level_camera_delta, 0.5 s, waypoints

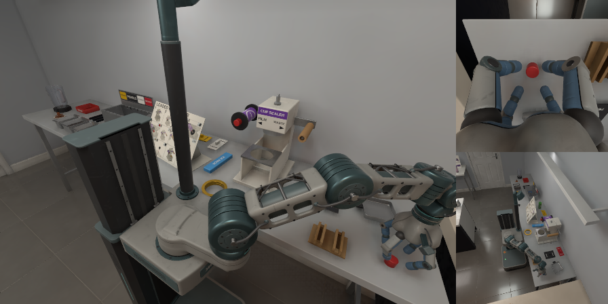R 541 586 382, 0 100 0, -24 0 97, 59, tips 0 -39 157, 39 0 158, 0 39 157, -39 0 157. Base. Camera 647, 1 52 86, 100 -2 0

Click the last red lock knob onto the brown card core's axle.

R500517501499500501487t500507500i492500500m500493500r507500500 B500500500
